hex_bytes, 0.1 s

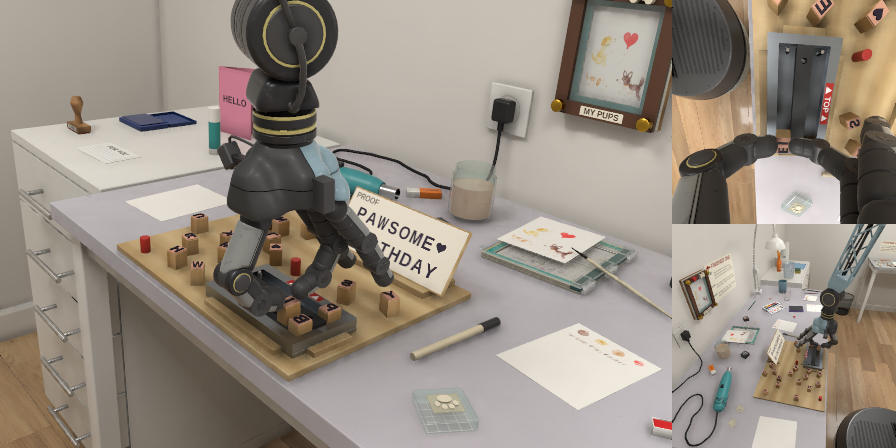R -31 346 628, 4 100 3, 75 -6 66, 12, tips 0 -20 158, 30 110 169, 0 16 160, -30 111 168. Base. Camera 399, 2 38 92, 100 -5 0

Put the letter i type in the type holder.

804810808800800800FFF800800800800800800800800800800800800800800800
